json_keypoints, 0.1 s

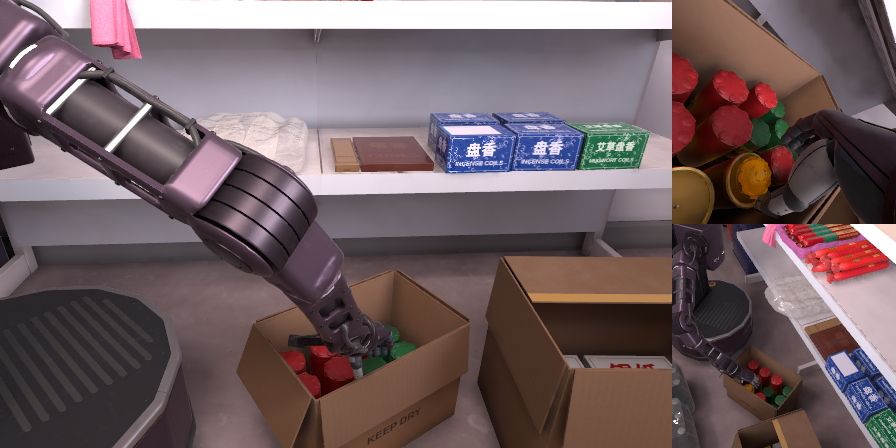R 429 -368 204, 12 -13 -98, 91 42 6, 63, tips 12 2 104, 17 77 105, 3 77 105, -10 78 102, -23 79 90. Camera -45 -713 765, 67 59 -45, 66 -75 0
{"arm": {"points": [414.9, -351.7, 321.8, 391.9, -384.8, 201.5, 467.0, -350.5, 206.1], "thumb": [12.1, 1.7, 104.2], "index": [17.4, 77.1, 105.4], "middle": [3.5, 77.1, 105.2], "ring": [-10.3, 77.9, 102.1], "little": [-22.9, 78.9, 90.3]}}

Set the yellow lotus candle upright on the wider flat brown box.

{"arm": {"points": [409.6, -353.6, 298.9, 387.6, -388.9, 178.9, 461.7, -351.8, 183.1], "thumb": [12.2, 1.5, 104.1], "index": [17.3, 77.2, 104.8], "middle": [3.5, 77.3, 105.2], "ring": [-10.4, 78.1, 102.1], "little": [-23.0, 78.9, 90.2]}}
